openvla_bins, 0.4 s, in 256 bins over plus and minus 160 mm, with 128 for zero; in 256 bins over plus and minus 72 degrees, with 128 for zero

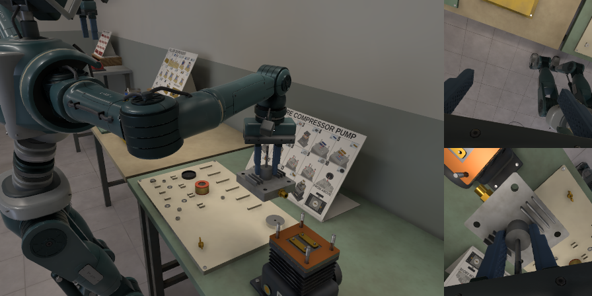R 104 49 747, -1 91 40, -100 0 -3, 29. L -515 -440 1236, 0 92 40, 60 32 -73, 110. Base. Camera 605, 0 -92 -40

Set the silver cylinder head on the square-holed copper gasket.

160 136 60 128 128 128 0 128 128 128 128 128 128 255 128 128 128
